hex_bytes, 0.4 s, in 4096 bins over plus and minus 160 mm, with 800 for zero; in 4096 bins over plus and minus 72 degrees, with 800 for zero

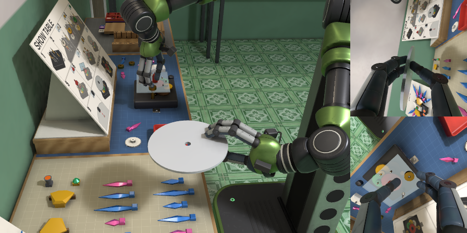R -61 525 998, 0 100 0, -48 0 -87, 32, tips 0 -25 145, 12 24 147, -12 24 147. L 89 448 603, -91 -17 37, -16 98 7, 0, tips 0 9 144, 12 -7 146, -12 -6 146. Base. Camera 625, 1 56 83, 100 -2 0

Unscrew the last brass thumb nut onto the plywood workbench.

8097FA8C8800800800C5080081C8018007F47FA8007F0807800800800800800800FFF800800800800800800800800800800800800
